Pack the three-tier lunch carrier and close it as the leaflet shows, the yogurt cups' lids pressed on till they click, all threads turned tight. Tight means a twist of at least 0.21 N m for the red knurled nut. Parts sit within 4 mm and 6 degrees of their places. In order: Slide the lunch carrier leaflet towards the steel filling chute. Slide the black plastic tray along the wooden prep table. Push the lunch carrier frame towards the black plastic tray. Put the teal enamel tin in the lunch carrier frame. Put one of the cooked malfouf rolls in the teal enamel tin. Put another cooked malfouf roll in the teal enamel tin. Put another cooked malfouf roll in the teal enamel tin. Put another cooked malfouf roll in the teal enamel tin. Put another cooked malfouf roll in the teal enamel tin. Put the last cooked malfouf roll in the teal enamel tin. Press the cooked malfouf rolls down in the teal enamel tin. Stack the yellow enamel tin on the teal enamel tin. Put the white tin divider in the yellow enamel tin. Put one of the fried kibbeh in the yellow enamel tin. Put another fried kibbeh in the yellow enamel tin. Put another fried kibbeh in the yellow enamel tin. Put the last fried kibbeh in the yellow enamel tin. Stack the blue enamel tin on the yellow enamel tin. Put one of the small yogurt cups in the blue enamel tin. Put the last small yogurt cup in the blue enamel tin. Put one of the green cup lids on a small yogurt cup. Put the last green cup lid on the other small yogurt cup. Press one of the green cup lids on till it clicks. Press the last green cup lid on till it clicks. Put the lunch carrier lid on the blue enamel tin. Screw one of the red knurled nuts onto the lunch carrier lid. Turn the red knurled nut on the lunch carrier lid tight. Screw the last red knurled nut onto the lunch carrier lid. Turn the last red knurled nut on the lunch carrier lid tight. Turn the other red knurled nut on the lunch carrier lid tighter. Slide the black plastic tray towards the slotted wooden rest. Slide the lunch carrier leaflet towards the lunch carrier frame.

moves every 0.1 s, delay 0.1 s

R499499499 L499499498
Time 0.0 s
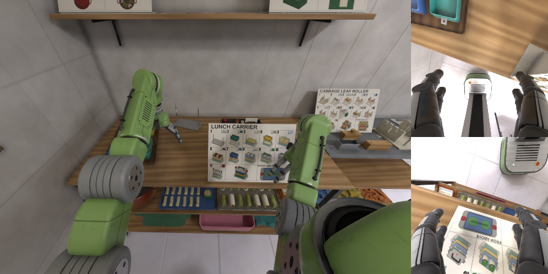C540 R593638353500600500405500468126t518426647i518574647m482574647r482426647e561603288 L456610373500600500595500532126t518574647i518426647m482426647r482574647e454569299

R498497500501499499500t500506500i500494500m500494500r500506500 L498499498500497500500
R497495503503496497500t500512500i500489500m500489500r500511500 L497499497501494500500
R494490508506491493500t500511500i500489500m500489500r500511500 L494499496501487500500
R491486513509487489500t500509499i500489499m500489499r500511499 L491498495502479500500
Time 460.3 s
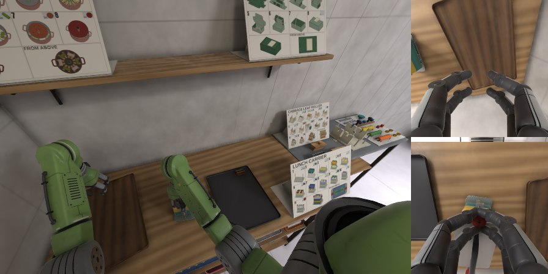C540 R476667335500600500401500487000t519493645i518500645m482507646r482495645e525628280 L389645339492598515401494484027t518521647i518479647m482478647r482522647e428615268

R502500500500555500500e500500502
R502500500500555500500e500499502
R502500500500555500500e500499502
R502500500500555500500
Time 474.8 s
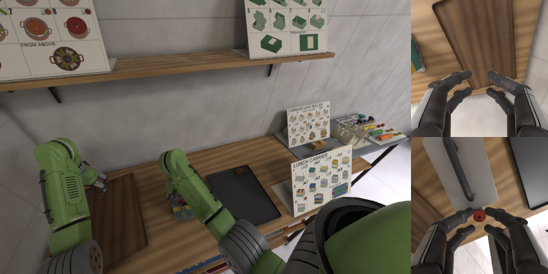C540 R476661335500600500600500496018t519483647i518517647m482516646r482483647e526614278 L389643339492598515401494484027t518521647i518479647m482478647r482522647e428612267

R501509499500471500500
R501511500500487500500
R501509499500495500500
hold
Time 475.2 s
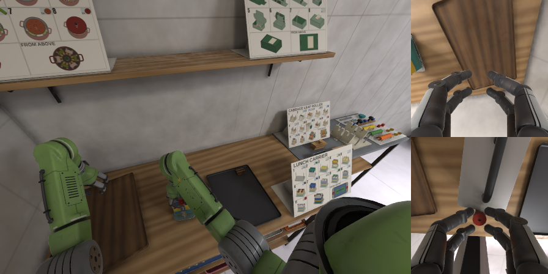C540 R476664335500600500592500540018t519483647i518517647m482516646r482483647e526615278 L389643339492598515401494484027t518521647i518479647m482478647r482522647e428612267

hold
hold
Rt500505500i500495500m500496500r500505500
hold
Rt500505500i500495500m500495500r500505500
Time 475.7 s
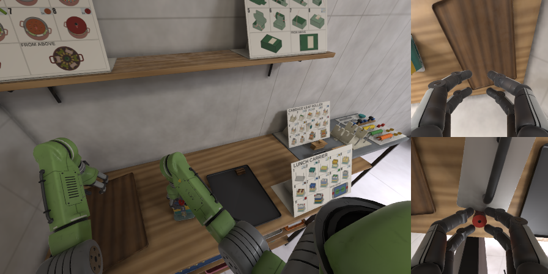C540 R476665335500600500591500541016t519484647i518516647m482516646r482484647e526615277 L389643339492598515401494484027t518521647i518479647m482478647r482522647e428612267

Rt500505500i500495500m500495500r500505500
Rt500505500i500495500m500495500r500505500
Rt500505500i500495500m500495500r500506500
Rt500505500i500495500m500495500r500500499
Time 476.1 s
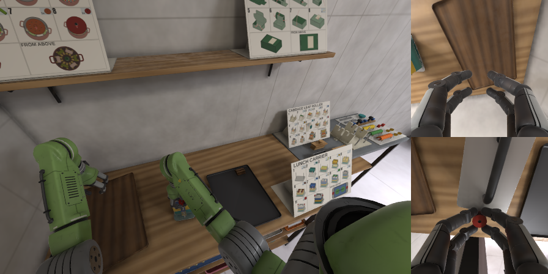C540 R476665335500600500591500541003t519491647i518510647m482510647r482489647e526615277 L389643339492599515401494484027t518521647i518479647m482478647r482522647e428612267

Rt500502499i500497499m500497499r500504498
Rt500505497i500491496m500492496r500510495
Rt500507496i500489494m500489494r500514494
R501499500500505500500r500511496
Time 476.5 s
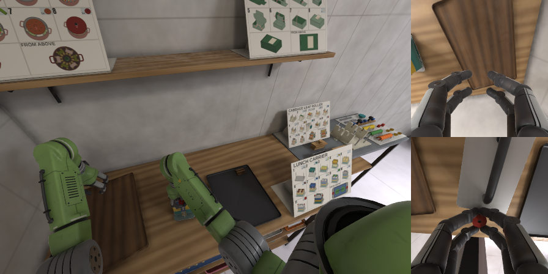C540 R476665335500600500591500541000t519494646i518506646m482507646r482494645e526615277 L389643339492599515401494484027t518521647i518479647m482478647r482522647e428612267

R501499500500516500500t499508497i500489495m500489495
R501499500500529501500
R501499500501542500500
R501499500500550500500t500508496m500488495r500510496
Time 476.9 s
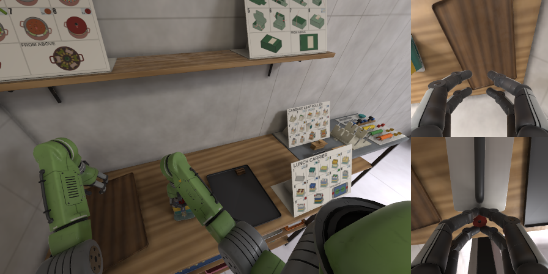C540 R476665335500600500600500501000t519494646i518506646m482507646r482494646e526617278 L389643339492598515401494484027t518521647i518479647m482478647r482522647e428612267

R501499500500553500500t500509496i500488494m500487494r500511495
R501499500500553500500t500510495i500486493m500485492r500512494
R501499500500553500500i500485493m500484492r500513494
R501499499500554500500t500511494r500515492
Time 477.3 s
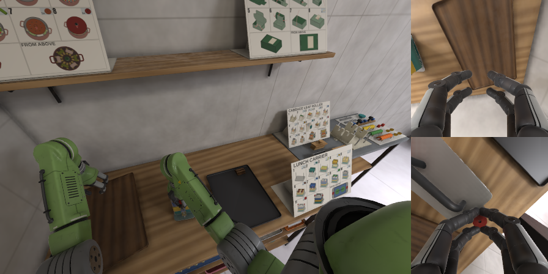C540 R476665335500600500578500437000t519494646i518506646m482507646r482495646e526621278 L389643339492598515401494484027t518521647i518479647m482478647r482522647e428612267

R501499499500554500500r500515493
R501499500500553500500t499511495
R501498500500554500500i500485492
R501499499500554500500e499501502
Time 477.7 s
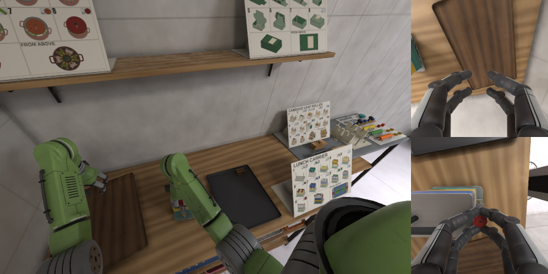C540 R476665335500600500508500400000t519495646i518506646m482507646r482496645e525625279 L389643339492598515401494484027t518521647i518479647m482478647r482522647e428612267

R501499499500553500500i500484492e500496501 Le499502502
R501499499500553500500
R501499500500554500500t500509496i500487494m500486494r500512495e499501503
R501498500500554500500t500510495i500485493m500485493r500513493e500498502
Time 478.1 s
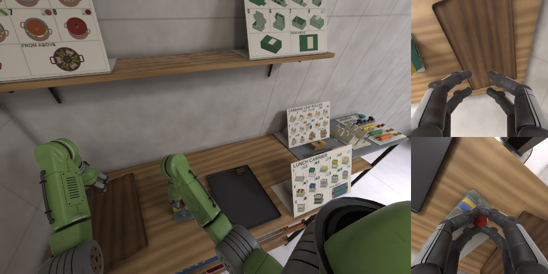C540 R476666335500600500433500425000t519495646i518506646m482507646r482496646e525626279 L389643339492599515401494484027t518521647i518479647m482478647r482522647e428613267

R501499499500554500500t500511494i500484492m500484492r500514492e500499502
R501499499500553501500m500483492e499500502
R501499500500553501500r500514493e500500502
R501499500500554500500t499511495e499499503
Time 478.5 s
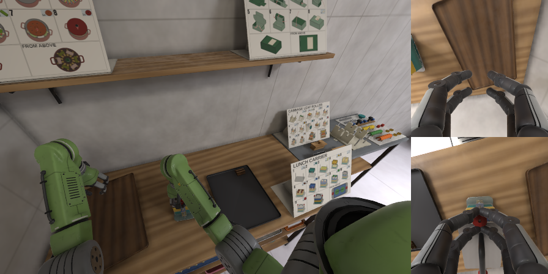C540 R476666335500600500400500496000t519495646i518506646m482507646r482496645e525627279 L389644339492599515401494484027t518521647i518479647m482478647r482522647e428614267

R501498500500554500500e499499503
R501499500500553500500e499500502
R501499500500554500500e500500502
R501499500500554500500
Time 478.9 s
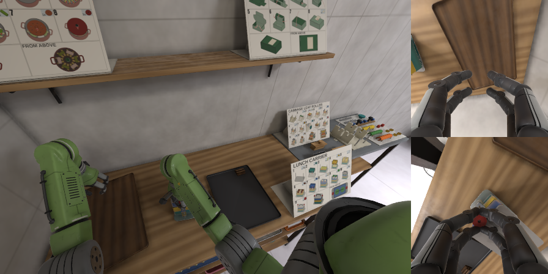C540 R476666335500600500428500569000t519494646i518506646m482506646r482495646e525626279 L389644339492599515401494484027t518521647i518479647m482478647r482522647e428613267

R502499500500554501500r500515492
R502499500500549501500e499506503
R502499500500537500500
R502499499500524500500
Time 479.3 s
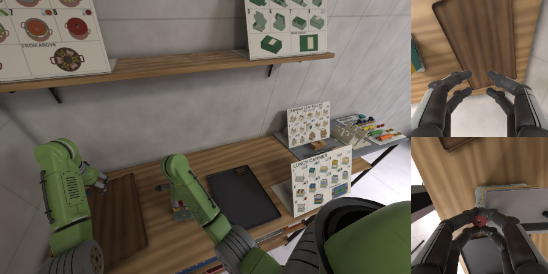C540 R476666335500600500495500600000t519494646i518505646m482506646r482495646e524629280 L389644339492599515401494484027t518521647i518479647m482478647r482522647e428613267

R502499499500511500500
R502499500500503500500t500510496i500487494m500486494r500513494
Rt500508496i500489495m500489495r500510495
Rt500509495i500488494m500487493r500512494
R501499499t499511495i500486493m500485493r500514493
Rt499512494i500484492m500484492r500515492
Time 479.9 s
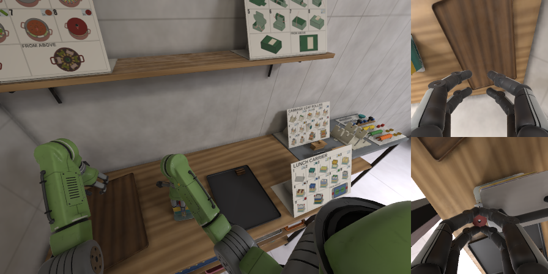C540 R476666335500600500510500599000t519494646i518505646m482506646r482495646e524630280 L389644339492599515401494484027t518521647i518479647m482478647r482522647e428613267

Rt499506497i500492496m500491496r500508496
Rt499500500i500500501m500499500r500499500
Rt500494500i500506500m500505500r500494500
Rt500490500i500511500m500510500r500489500
Rt500490500i500511500m500510500r500489501
Ri500510500m500507500r500490501
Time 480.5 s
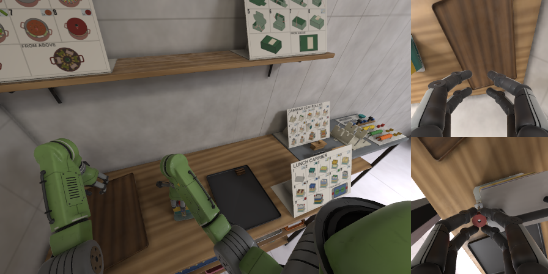C540 R476666335500600500510500600008t519487647i518511646m482512646r482488646e524629280 L389644339492599515401494484027t518521647i518479647m482478647r482522647e428613267

Rt500498500i500508501m500503500r500496500
Ri500507501r500499500
R502497501500499500500i500507502r500501500
R502491501500497500500
